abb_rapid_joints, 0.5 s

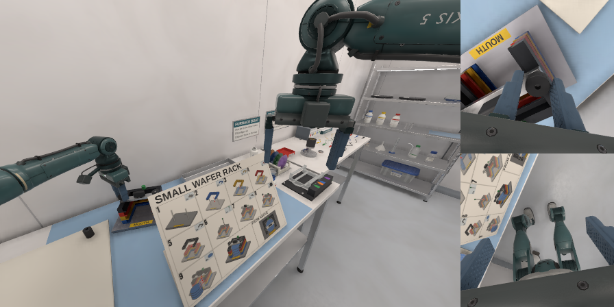R joints 133 20 -102 86 -50 97 -116, 413 -56 376, 0 0 -100, 0 -100 0, 110. L joints 87 68 -88 69 89 -89 164, 483 526 115, 0 0 -100, 29 96 0, 33. Torso joints 411. Base. Camera 119 19 520, 88 19 -44, 21 -98 0
T_ROB_R: MoveAbsJ [133.4,19.9,-102.5,86.2,-49.9,96.5,-115.9], vmax, fine, tool0;
T_ROB_R: g_MoveTo 110.0;
T_ROB_L: MoveAbsJ [86.8,68.4,-87.7,69.0,89.2,-89.0,163.7], vmax, fine, tool0;
T_ROB_L: g_MoveTo 32.6;
Set_torso [410.6];
Set_base [0.0,0.0,0.0];

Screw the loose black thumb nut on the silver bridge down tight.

T_ROB_R: MoveAbsJ [133.4,19.9,-102.5,86.3,-49.9,96.4,-115.9], vmax, fine, tool0;
T_ROB_L: MoveAbsJ [86.4,68.4,-87.1,69.1,88.9,-89.2,114.5], vmax, fine, tool0;
T_ROB_L: g_MoveTo 0.0;
